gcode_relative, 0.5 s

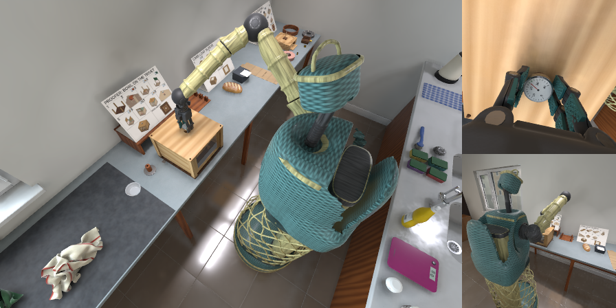R 721 -30 263, 2 0 -100, -100 4 -2, 47. Base. Camera 65 565 1237, 28 -48 -83, -85 -52 2

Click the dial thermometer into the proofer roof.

G91 G1 X0.2 Y-0.1 Z2.5 A0.0 B-0.4 C-0.1 S57.6
